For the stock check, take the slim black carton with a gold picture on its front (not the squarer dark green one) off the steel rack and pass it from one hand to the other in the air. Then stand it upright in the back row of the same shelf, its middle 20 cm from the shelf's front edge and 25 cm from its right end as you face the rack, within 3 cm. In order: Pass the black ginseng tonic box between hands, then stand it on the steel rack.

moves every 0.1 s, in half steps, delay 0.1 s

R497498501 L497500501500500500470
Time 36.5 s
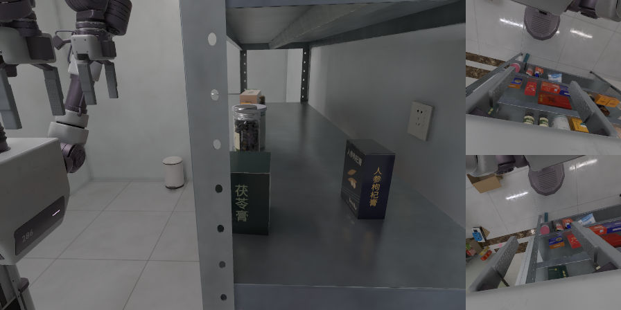C519 R415527379500600500506500600104e379490329 L421526433500600500506500600104e393489488

R504500509504504505500 L496500500496498503500
R515500519513510509500e542514493 L493504496493494510500
R531496535524518520500e566524488 L493506496486490517500e537522524
R549492545534526530500 L494508494479486525500e546530536
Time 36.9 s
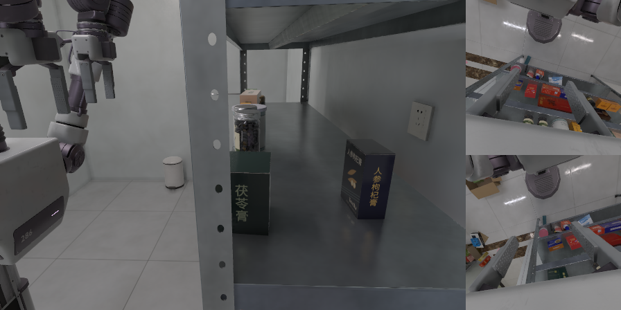C519 R417527382495600506511495599104e383491329 L420526433496600496503504600083e394490489

R567486552542534536500 L497504496476482532500
R578480554545540538500 L499498497474478540500
R583476552548544537500 L503492495472474544500
R587478549547548535500 L509488491472470544500
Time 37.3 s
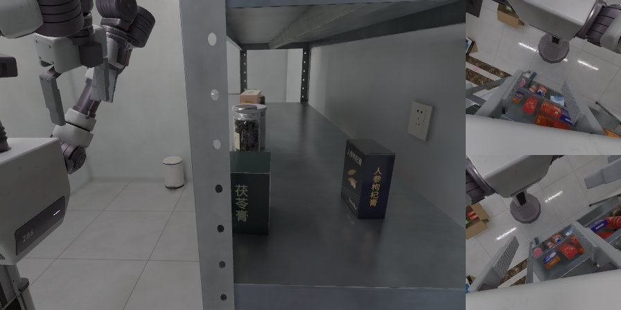C519 R432524392475589537539474588104e399499325 L420527432473594477486520597074e403497498

R591484542546552532500 L518486484471466541500
R594492537546556529500 L525488479471464541500
R599498531544560524500 L531494476472464539500
R607502526543562521500e485504478 L538502473474460536500
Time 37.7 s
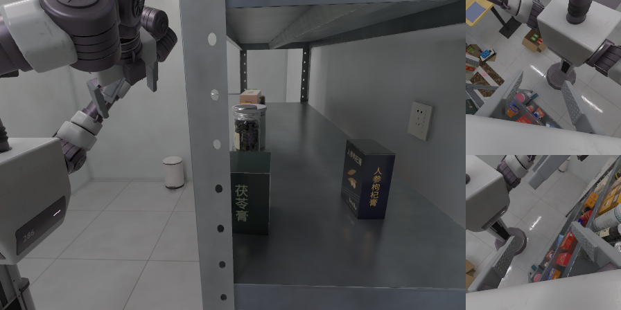C519 R452521401478566572574464556104e409506322 L425524429456575450456530585074e411507508

R613506518541564517500e482506470 L544508474474456531500e480510532
R617514507535568515500e486512467 L546512475473454529500e472512539
R622518498533570511500e490516467 L552520476474452527500e473520545
R624524490531572510500e499522468 L558528481476450523500e479528548
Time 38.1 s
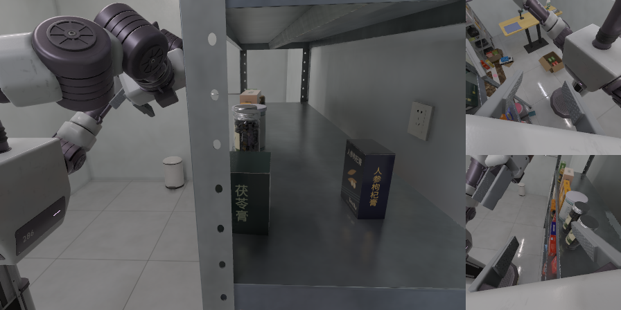C519 R476524405509542590594466507104e406508317 L435527423461553425426530560074e408510515

R624528481527574508500e508526473 L562534486478448520500e481538551
R626530473525576509500e517530482 L563540489481446519500e487548554
R623522466521574507500e528528495 L561542492482444517500e491556554
R624512460519574506500e538522514 L561544497482444516500e496562550
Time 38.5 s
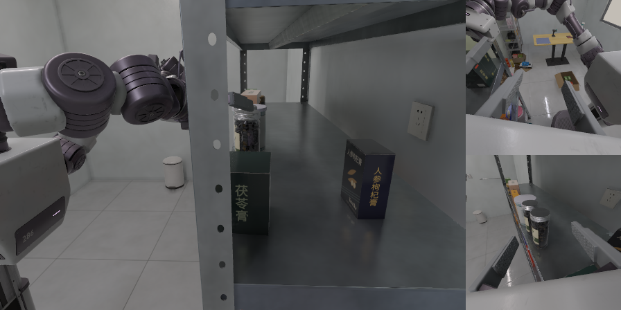C519 R502530401551528581586477454104e407513311 L449534420485535408406523524074e404518526

R629502456518576505500 L561548501484442516500e500566546
R635492453518576505500 L561552506485442515500e504566539
R639488450516576504500 L560552512486444513500e505554528
R639492446514574503500 L559552514486446513500e505534516
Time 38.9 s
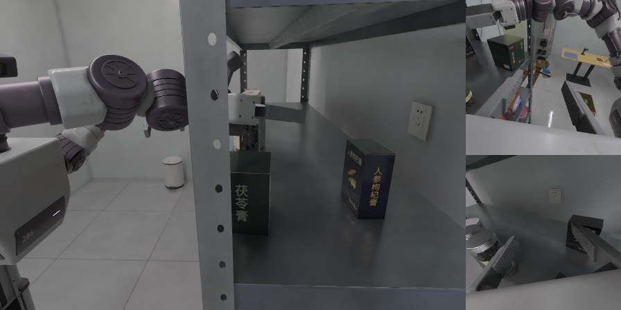C519 R530530392585522548551489415104e415514319 L462545420520524405402512482074e403531536

R629496447513568500500e579524623 L552548512489450512500
R612506449512560499500e580548621 L543542509490456510500
R587512454510548499500 L528530506492466507500e514516499
R558508465505536498500 L517522502495476504500e517514498
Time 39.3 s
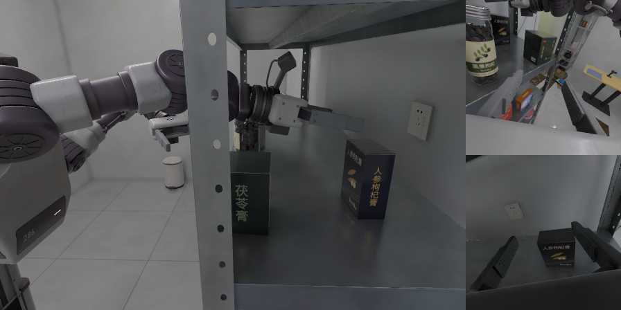C519 R556531383597522509509498400104e429517343 L473554424549519415413501450074e404536538

R528500479504522497500 L506512501498486504500e513508498
R504496493 L498502499
hold
hold
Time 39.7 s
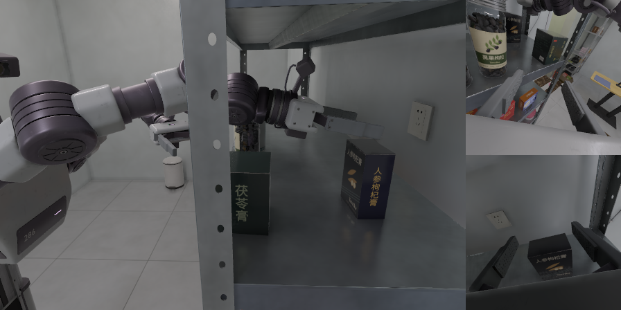C519 R563532379598521497497500400104e435523355 L475557424556519419418498443074e406538538

hold
hold
hold
R495498497
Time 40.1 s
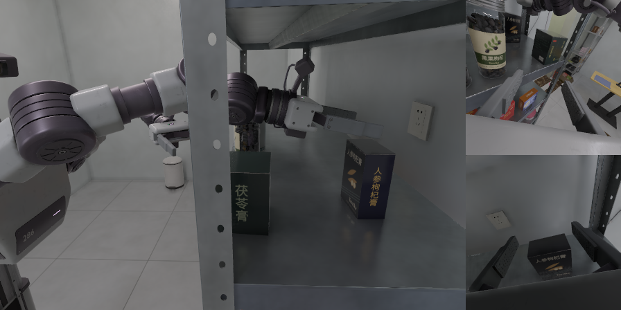C519 R563532379598521497496500400104e435523355 L475557424556519419418498443074e406538538

L496498495
hold
hold
hold
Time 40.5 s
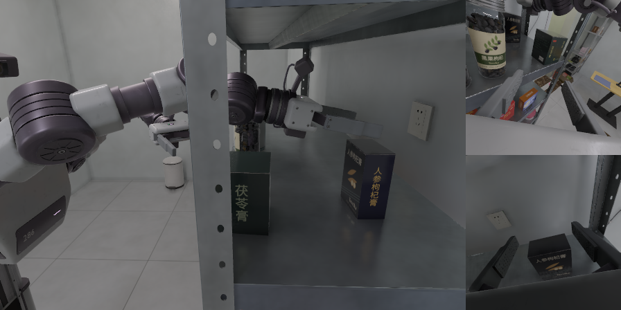C519 R562532379598521497496500400104e435523355 L475557424556519419418498443074e406538538

R505518498500500504500
R513534500501500507500
R519542499500500509500
R517540498501500507500
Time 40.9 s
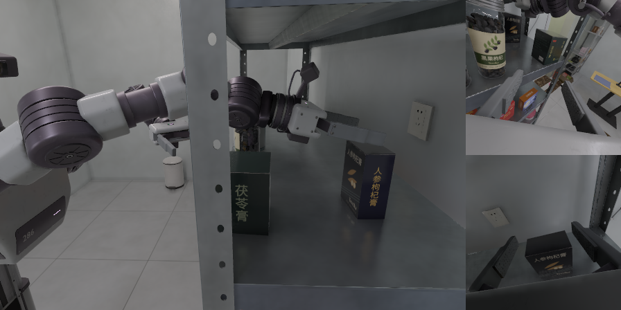C519 R565536379597524497496500400104e437525357 L475557424556519419418498443074e406538538

R512536495501500507500
R509534496501500507500
R506530494
R504526497500500504500
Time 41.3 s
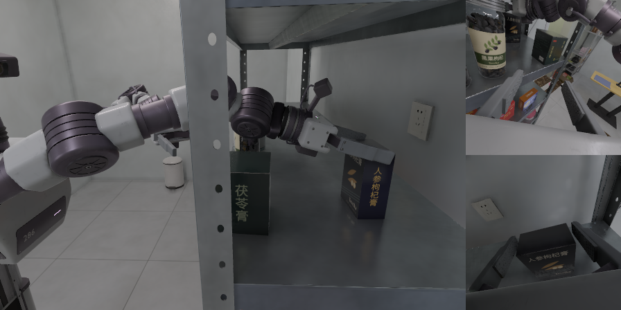C519 R569544379596529497496500400104e440531362 L475557424556519419418498443074e406538538

R500514496 L496498498
hold
R493500496
R491500495500500500485
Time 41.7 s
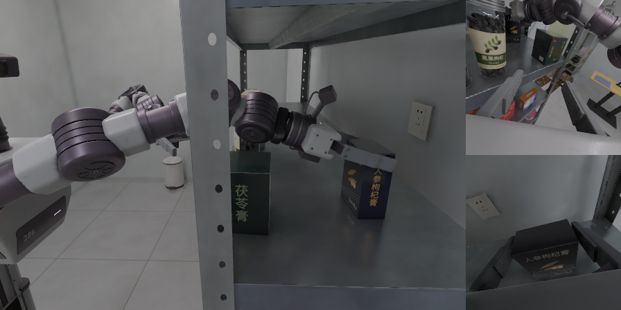C519 R570547379595531497497500400104e441534364 L475557424556519419418498443074e406538538

hold
R495500497
hold
R495500497
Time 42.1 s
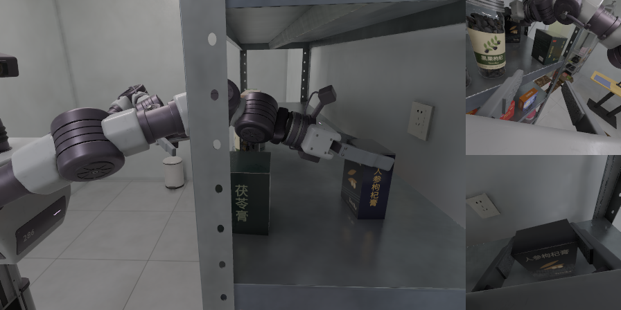C519 R570547379595531497496500400094e441534364 L475557424556519419418498443074e406538538

hold
hold
hold
R495500497
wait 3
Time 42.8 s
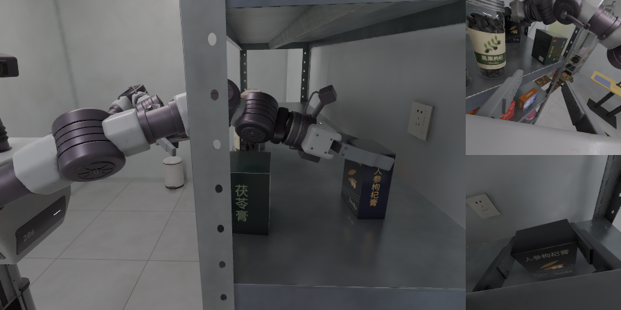C519 R570547379595531497496500400093e441534365 L475557424556519419418498443074e406538538

hold
R493500496
R491500495
hold
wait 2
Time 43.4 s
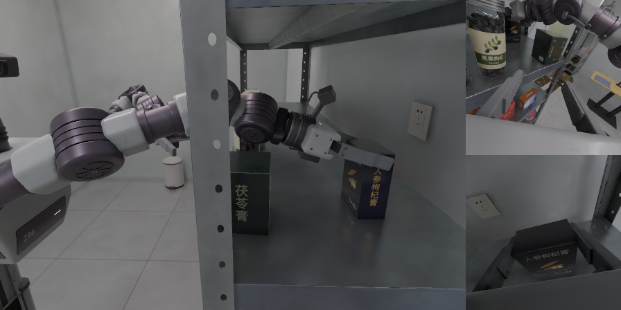C519 R570547379595531497496500400093e441534364 L475557424556519419418498443074e406538538

R487488500
R478472506501500498500
R467448514
R454434523502498496500
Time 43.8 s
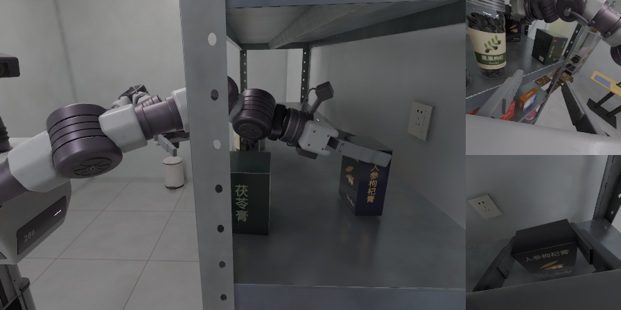C519 R568544380595531497496500400093e440532363 L476557424556519419418498443074e406538538

R434426534504496497500
R417432544504496497500
R406450551503496499500
R399472557504494500500
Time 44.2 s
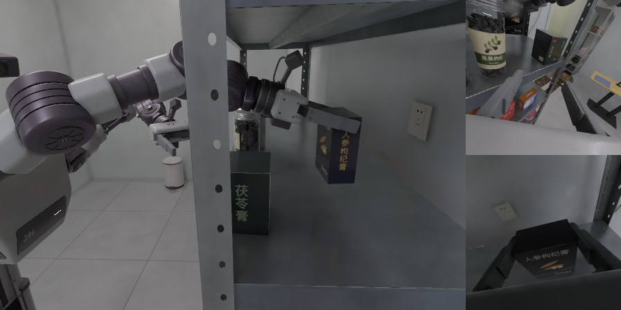C519 R555531388596529499499502400093e433520358 L475557424556519419418498443074e406538538

R395490555504494500500e459454471
R392500548504494500500e459460471
R387502537502492501500e459464466
R386500525502490501500e458468464
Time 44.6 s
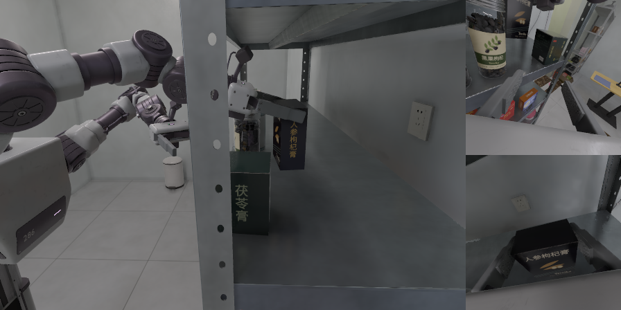C519 R533529399595529504503504400093e424509351 L475557424556519419418498443074e406538538

R387494516501490503500
R388490510500488504500 L495494497
R391492509500482504500 L489482499500502500500
R390500511500474504500 L485466499501506503500
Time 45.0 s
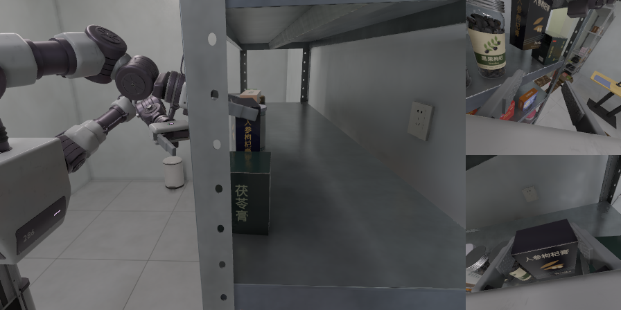C519 R510528403594531512512504401093e413502343 L475556424556519419418498443074e406538538

R387512507501462503500e461510404 L477450488503506504500
R385520502502454501500e463532380 L469442474502504501500
R399524493502452501500e472550380 L457450461
R418524492502458501500 L452468454501496498500
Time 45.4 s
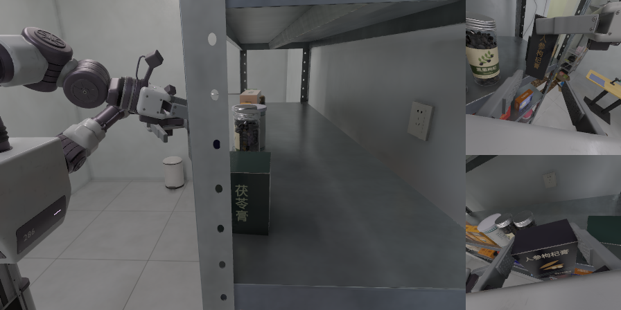C519 R487531405587532537538505408093e404503323 L470546422552520417416497446074e403533537

R442518498500466500500 L470486459499494497500
R462514502500476500500 L488500471499494497500
R481504506 L499504486498496499500
hold
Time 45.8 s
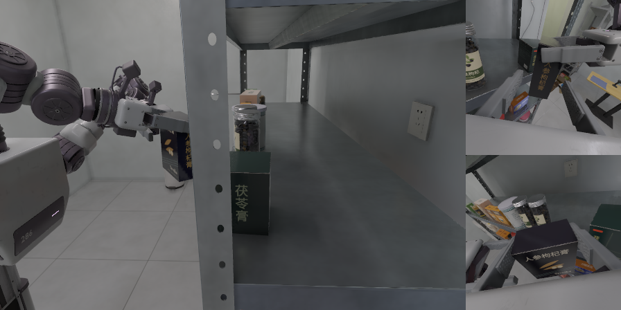C519 R477535403577533555556505418093e401512307 L465544413556520419418498443074e404526532

R495498504500498500500
hold
hold
hold
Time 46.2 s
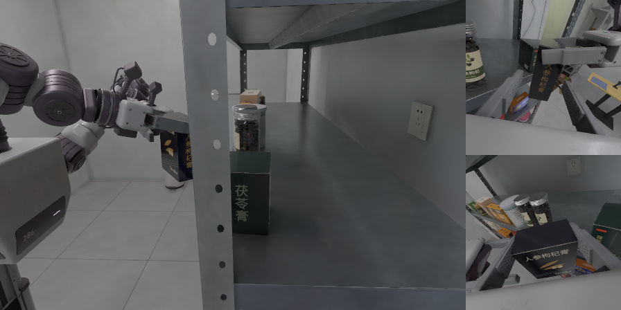C519 R477535404576533556557505418093e401513306 L465544414556519419418498443074e405525531

hold
R498496499
R500496500 L496498500
R497496501501500498500 L494498499
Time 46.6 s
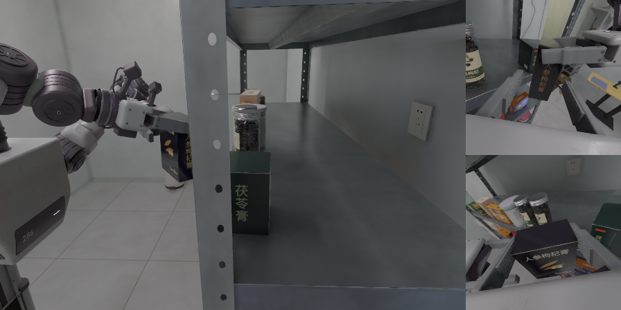C519 R477535404576533556557505418093e401513306 L465544413556519419418498443074e405525531

hold
hold
R496496498
L503500490
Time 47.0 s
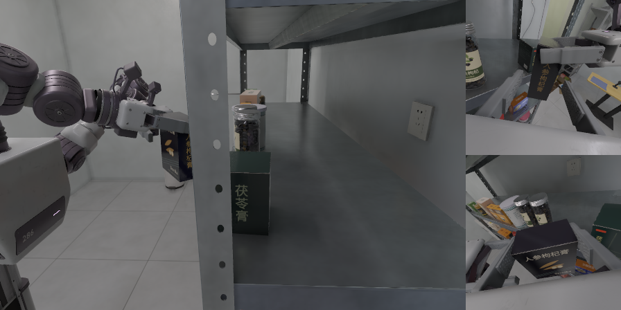C519 R477535404576533556557505418093e401514306 L465544413556519419418498443074e405525531

L512506474496500498500
L522510460e542490464
L529510450e546484452
L531508451e545484451
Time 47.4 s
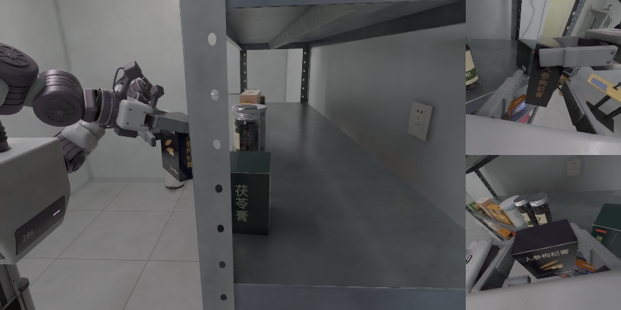C519 R477535404576533556557505418093e401514306 L469546408556518419418498443074e410524527

L525508459
L513504475
L501500489
hold
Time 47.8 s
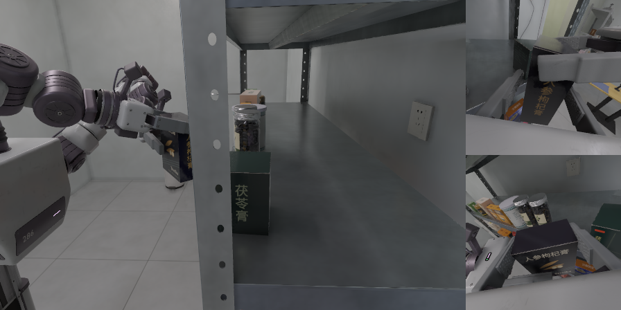C519 R477535403576533556557505418093e401514306 L474547400556518419418498443074e417521519

hold
L497498501500500500471
hold
hold
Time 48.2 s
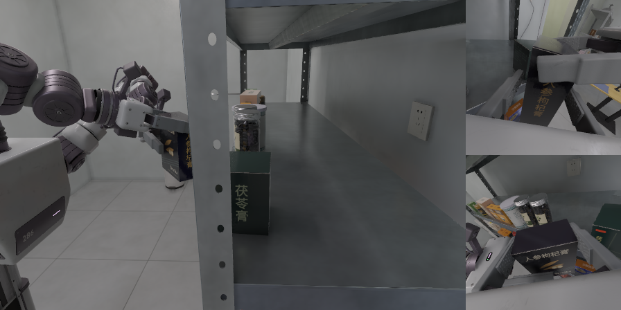C519 R477535404576533556557505418093e401514306 L474547400556518419418498443071e417521518

hold
hold
hold
hold
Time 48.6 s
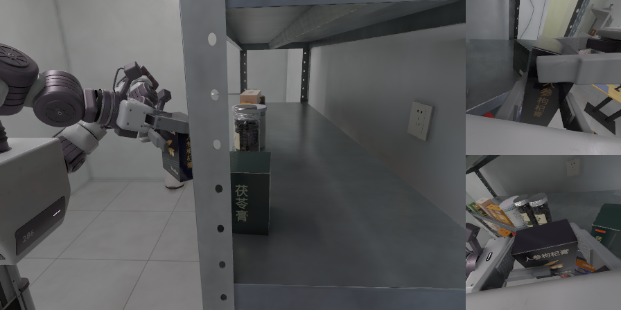C519 R477535404576533556557505418093e401514306 L474547400556518419418498443049e417521518

hold
L497498501500500500496
L498498499
hold
hold
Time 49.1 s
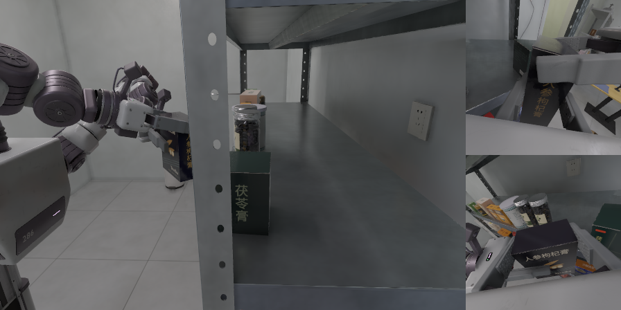C519 R477535404576533556557505418093e401514306 L474547400556518419418498443048e417521518

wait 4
R496498500500500500510
hold
hold
hold
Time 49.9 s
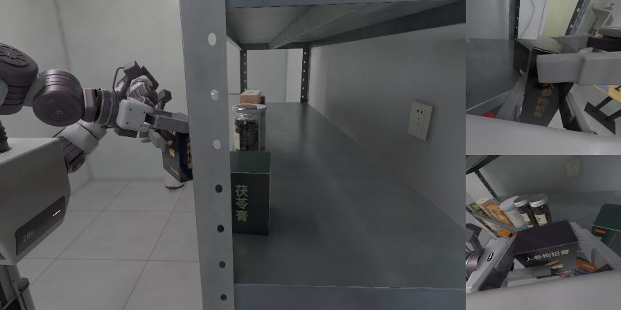C519 R477535404577532556557505418101e401513306 L474548400556518419418498443048e417521518

R494498499
R481488492498500499500
R465476481 L496496500
R442468464499500497500
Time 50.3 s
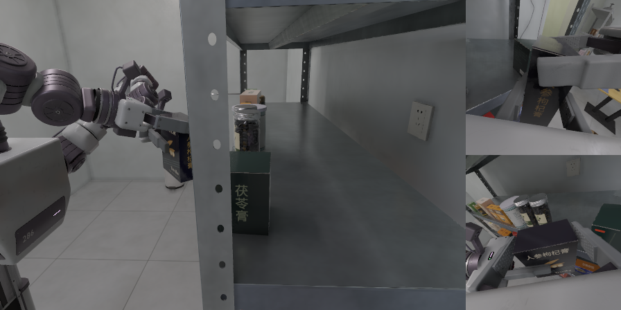C519 R476534403577533555557505418104e400513305 L474548400556518419418498443048e417521518

R431468451 L496494500
R443480437500500500500e441522450 L507490499499492497500
R465492431501500503500 L525486500500480500500
R483502439 L546482502499468502500
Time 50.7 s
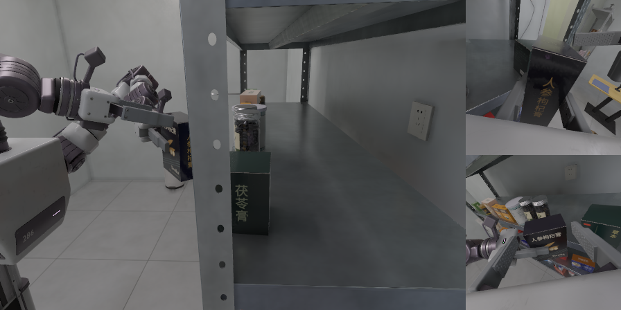C519 R465529394577532555557504418103e389515297 L475547400558518420419498441048e417520518

R494506456 L565476506499458502500
R499504477 L584472509500450500500e491422395
L596466507498446499500e494422369
L604466497499450497500e510446364
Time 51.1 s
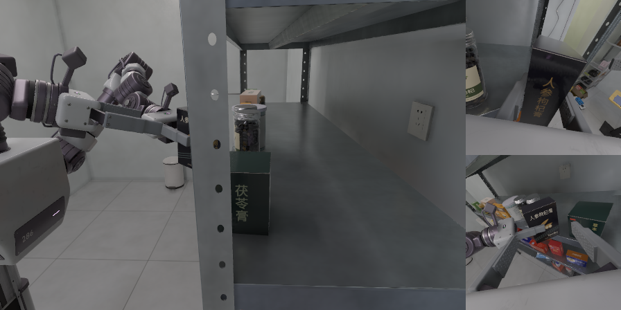C519 R463530384577532556557505418103e384522290 L488543401577519439438497421048e416508503

L607468487499458497500e526476373
L609474479499470497500e538502393
L609478475497478496500e543520407
L607484474497484496500e547532421
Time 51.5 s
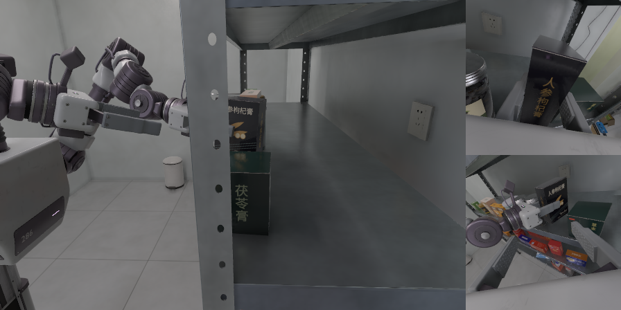C519 R463530384577532555557505418103e384521290 L510537398591518464464497407048e420501478

L603486474497490496500e548540428
L601492477499494497500e550546436
L600502484500496496500e551556444
L589524500501500494500e558566472
